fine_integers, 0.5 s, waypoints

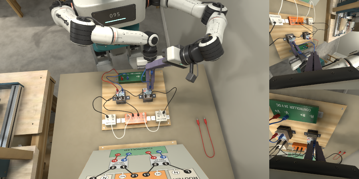R 437 99 96, 52 -10 -85, 19 98 0, 10. L 439 82 311, -36 -61 -71, -2 -76 65, 2. Base. Camera 790 -64 930, -39 9 -91, 26 97 -2
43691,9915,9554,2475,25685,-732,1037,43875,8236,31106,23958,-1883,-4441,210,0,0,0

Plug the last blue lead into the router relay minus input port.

43766,9971,8142,2465,25683,-704,0,43889,8255,31089,23955,-1882,-4447,392,1,-1,6
